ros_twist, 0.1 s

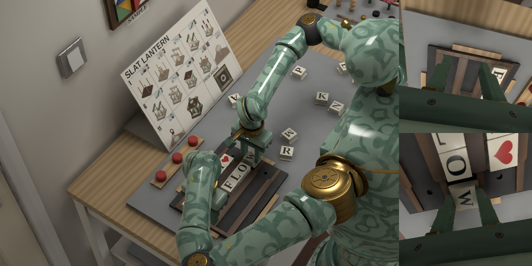R 401 14 55, 0 -1 -100, 100 0 0, 33. L 368 290 122, 0 -1 -100, 100 -1 0, 44. Base. Camera -166 949 1457, 41 -50 -76, -81 -58 -5

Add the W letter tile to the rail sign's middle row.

right_twist: {linear: {x: 0.003, y: 0.015, z: -0.014}, angular: {x: 0.00, y: 0.00, z: 0.00}}
right_gripper: {position: 0.023}
left_twist: {linear: {x: 0.000, y: 0.000, z: 0.000}, angular: {x: 0.00, y: 0.00, z: 0.00}}
left_gripper: {position: 0.044}
cmd_vel: {linear: {x: 0.000, y: 0.000}, angular: {z: 0.00}}
